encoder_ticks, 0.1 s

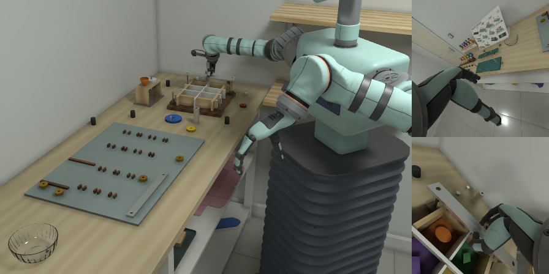R joints -34 60 45 73 68 -100 117, 61 -803 91, 10 4 -99, -62 -78 -10, 11, tips 16 23 91, 15 54 92, 5 37 52. L joints 71 88 -42 113 108 -94 74, 484 314 361, 0 0 -100, -100 0 0, 81, tips 13 10 103, 18 -89 104, 3 -90 105. Torso joints 294. Base. Camera 906 951 828, -38 -79 -48, -91 42 2
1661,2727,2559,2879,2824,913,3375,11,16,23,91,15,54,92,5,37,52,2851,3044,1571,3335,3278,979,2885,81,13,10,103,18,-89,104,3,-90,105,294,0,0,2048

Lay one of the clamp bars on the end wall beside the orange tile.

1659,2725,2559,2880,2821,918,3370,0,16,31,87,17,45,87,5,38,52,2851,3044,1571,3334,3278,980,2885,81,13,10,103,18,-89,104,3,-90,105,294,0,0,2048
